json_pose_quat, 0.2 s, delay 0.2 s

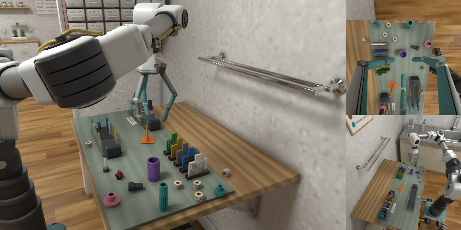R 459 -275 1021, 0 0 -100, -87 50 0, 59, tips 0 -36 199, 31 18 200, -31 18 200. Base. Camera 186 -972 1332, 41 83 -38, 90 -44 0
{"arm": {"position": [0.459, -0.275, 1.021], "rotation": [0.001, 0.502, -0.865, -0.001], "gripper": 0.059, "thumb": [0.000, -0.036, 0.199], "index": [0.031, 0.018, 0.200], "middle": [-0.031, 0.018, 0.200]}, "base": [0.000, 0.000, 0.000]}

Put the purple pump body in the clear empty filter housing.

{"arm": {"position": [0.460, -0.279, 0.940], "rotation": [-0.002, 0.498, -0.867, -0.001], "index": [0.031, 0.018, 0.199], "middle": [-0.031, 0.018, 0.199]}}
